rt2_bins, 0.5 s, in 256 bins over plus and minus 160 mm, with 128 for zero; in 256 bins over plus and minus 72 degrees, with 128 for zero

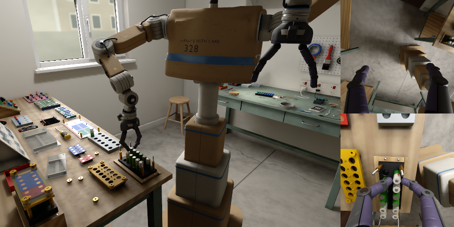R 331 -251 874, 0 0 -100, -94 34 0, 19, tips 0 -19 146, 0 16 146. L 362 304 1242, 0 0 -100, 0 -100 0, 126, tips 0 75 146, 0 -74 147. Base. Camera 1022 276 1371, -84 -40 -36, -43 90 0

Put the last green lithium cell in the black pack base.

0 118 87 166 127 128 110 209 128 128 128 128 130 128 128 128 128 128 128 128 0 128 128 128 128 128 128 128 128 128
